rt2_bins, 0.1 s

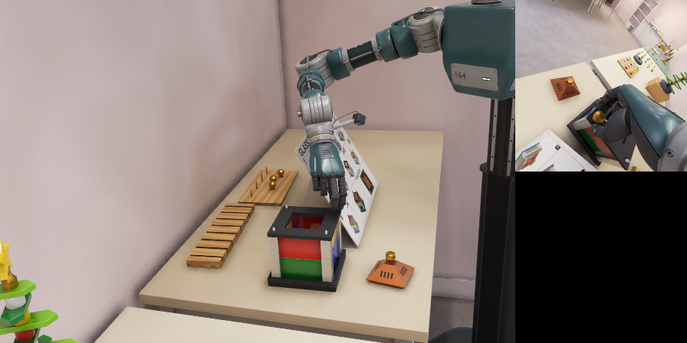R 496 -53 163, 0 0 -100, 43 90 0, 30, tips 15 25 124, 24 70 125, 6 70 125, -10 40 61, -22 39 55. Base. Camera 1222 891 714, -45 -81 -36, -85 51 -9

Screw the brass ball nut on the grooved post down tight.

0 128 128 128 127 128 161 174 128 128 128 128 128 128 128 128 128 128 128 128 128 128 128 128 128 128
